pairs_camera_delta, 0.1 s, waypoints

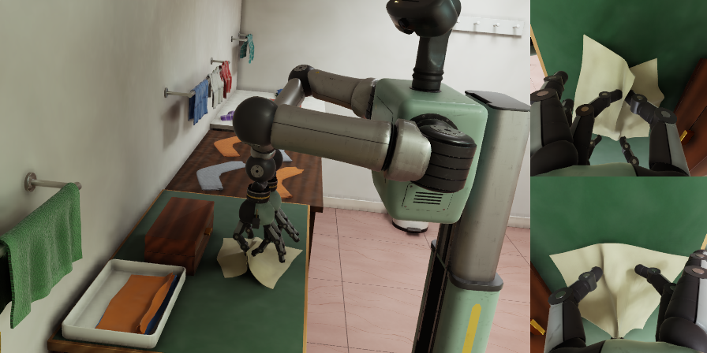R -9 172 1626, -9 94 32, 99 12 -6, 47, tips 0 -33 145, 23 99 132, 0 32 146, -23 103 129. L -30 196 1460, -8 94 33, -99 -11 6, 0, tips 0 16 144, 23 -78 145, 0 -1 145, -23 -78 145. Base. Camera 733, 8 -94 -33

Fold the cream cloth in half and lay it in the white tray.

R: position x=-2 y=+8 z=-1 rotation rx=-0.1 ry=+0.2 rz=-0.2 grip=+2 thumb thumb_x=+0 thumb_y=-2 thumb_z=+0 index index_x=+0 index_y=+3 index_z=-3 middle middle_x=+0 middle_y=+1 middle_z=+0 ring ring_x=+0 ring_y=+1 ring_z=+0 | L: position x=+1 y=+0 z=+1 rotation rx=+0.5 ry=+0.0 rz=+0.2 thumb thumb_x=+0 thumb_y=-11 thumb_z=-4 index index_x=+0 index_y=+0 index_z=+0 middle middle_x=+0 middle_y=+16 middle_z=-9 ring ring_x=+0 ring_y=+0 ring_z=+0 | base forward=+0 left=-1 turn_left=+0.0
